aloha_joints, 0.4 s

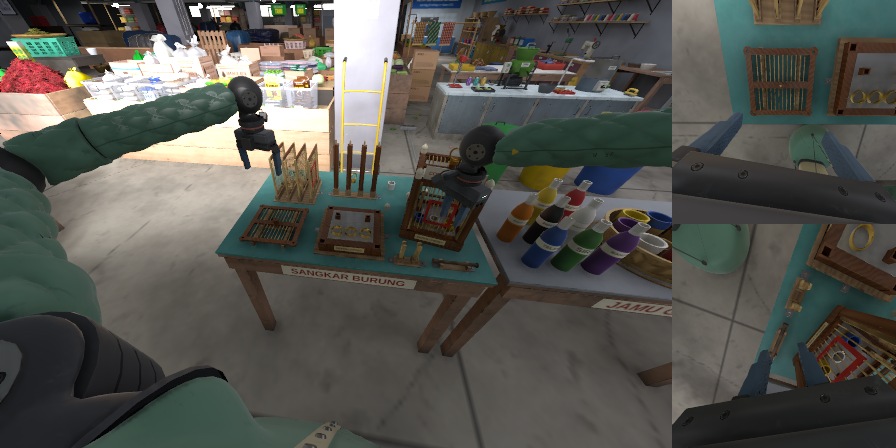R joints 113 36 -117 111 -77 72 -69, 714 -100 968, 0 -1 -100, 67 74 -1, 38. L joints 90 75 -81 111 93 -98 37, 675 491 1031, 0 0 -100, 0 -100 0, 110. Torso joints 618. Base. Head 21 42. Camera 141 33 1384, 69 26 -67, 35 -93 0
[1.566, 1.305, -1.413, 1.943, 1.621, -1.710, 0.641, 1.00, 1.969, 0.627, -2.038, 1.941, -1.353, 1.257, -1.197, 0.35, 0.618, 0.000, 0.000, 0.000, 0.363, 0.726]

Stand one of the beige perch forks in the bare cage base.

[1.566, 1.305, -1.414, 1.944, 1.621, -1.709, 0.642, 1.00, 1.900, 0.471, -2.083, 1.909, -1.408, 1.142, -0.585, 0.35, 0.619, 0.000, 0.000, 0.000, 0.363, 0.726]
